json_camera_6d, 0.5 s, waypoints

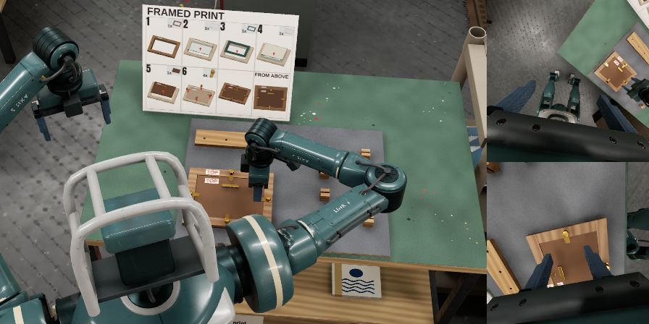R 37 61 1700, -2 59 81, -7 80 -59, 56. L -329 -73 1340, -2 59 81, 93 -29 24, 110. Base. Camera 1484, 2 -59 -80
{"right": {"position": [0.037, 0.061, 1.700], "rotation": [0.998, 0.065, -0.023, -0.066, 0.804, -0.591], "gripper": 0.056}, "left": {"position": [-0.329, -0.073, 1.340], "rotation": [-0.377, -0.751, 0.542, 0.926, -0.291, 0.240], "gripper": 0.110}, "base": [0.000, 0.000, 0.000]}

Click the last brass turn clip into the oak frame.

{"right": {"position": [-0.052, 0.017, 1.651], "rotation": [0.998, 0.062, -0.028, -0.067, 0.802, -0.594], "gripper": 0.110}, "left": {"position": [-0.329, -0.073, 1.340], "rotation": [-0.377, -0.751, 0.542, 0.926, -0.291, 0.240], "gripper": 0.110}, "base": [0.000, 0.000, 0.000]}
